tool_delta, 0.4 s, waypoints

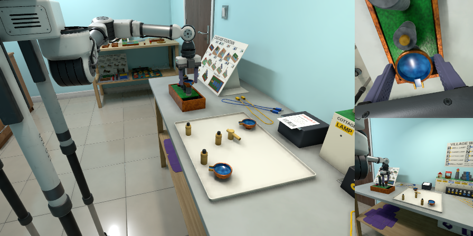R 42 339 985, 0 100 0, 96 0 29, 63. Base. Camera 1262, -2 48 88, 100 4 0

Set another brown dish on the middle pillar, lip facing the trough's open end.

R497501472500500501500 B500500500
